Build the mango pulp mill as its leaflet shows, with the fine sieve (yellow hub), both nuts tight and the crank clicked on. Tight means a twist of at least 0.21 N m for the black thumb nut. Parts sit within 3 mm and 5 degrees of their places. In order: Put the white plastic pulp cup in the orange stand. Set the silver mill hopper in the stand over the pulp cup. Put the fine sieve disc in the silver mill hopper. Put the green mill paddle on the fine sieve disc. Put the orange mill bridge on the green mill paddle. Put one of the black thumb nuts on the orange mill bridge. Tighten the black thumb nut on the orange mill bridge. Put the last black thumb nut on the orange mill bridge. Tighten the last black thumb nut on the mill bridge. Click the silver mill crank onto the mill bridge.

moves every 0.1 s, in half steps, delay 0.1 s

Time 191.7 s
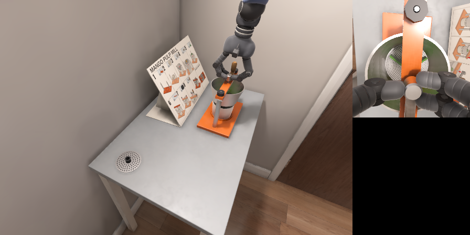C542 R555601422493600505412491547014t500480658i515516660m485517661e663494382

Rt500496500i500504500m500504500
Rt500492501i500510500m500509500
Rt500494501
Rt500497500i500506500m500505499
Ri500502500
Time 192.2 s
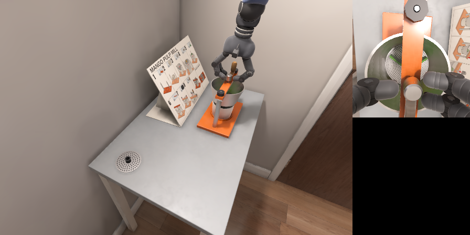C542 R555601422493600505412492547030t500473659i515525660m485525661e662494382

hold
hold
Rt500500501
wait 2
R500474497t500492500i500508500m500508500
R500450497t500488506i500514508m500513508
R503434492503500500500t500487509i500512508e503470486
R509432483504500502500i500508506m500508506e515468483
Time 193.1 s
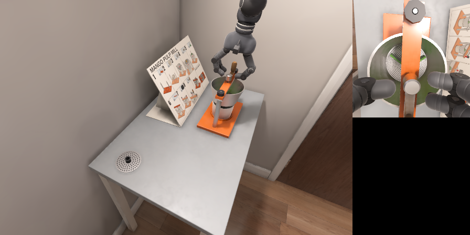C542 R554596422493600505412491547044t500466660i515533663m485533662e663492382

R521436461511500506500i500503502m500503502e548474484
R535446439518500508500t500497502i500501501e581480484
R547454425522500512500t500500499m500501501e597488483
R547460419522500512500t500501499e594494482
R540470432520500509500t500501499e571498485
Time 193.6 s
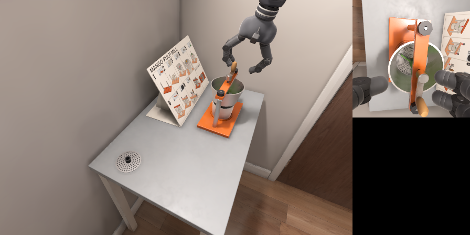C542 R563580409485597521413477544061t500457668i515541669m485541669e685484375

R528478451514500506500e550500489
R513490473506500503500
R502494490
hold
hold
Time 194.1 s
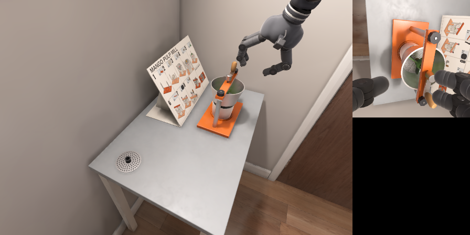C542 R568576401481594530414470542060t500458668i515541669m485541669e691483373

hold
hold
hold
R500498497
hold
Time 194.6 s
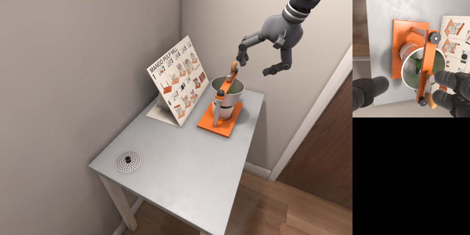C542 R568576401481594529414470542060t500458668i515541669m485541669e691483373

hold
hold
hold
hold
hold
